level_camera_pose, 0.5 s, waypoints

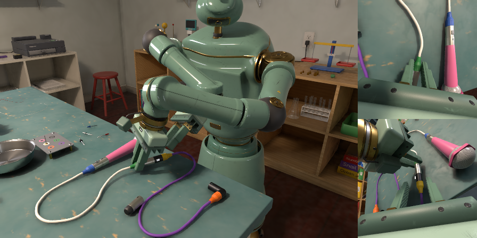R -32 359 659, -61 54 -58, -47 34 81, 40. L -110 385 604, -34 94 5, -47 -21 85, 17. Camera 412, 0 39 92, 100 0 0
R492590415439554442453534581040 L472596401466594505453479585017

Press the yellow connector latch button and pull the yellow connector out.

R491590414439554442453534581040 L472596401466594505453479585000
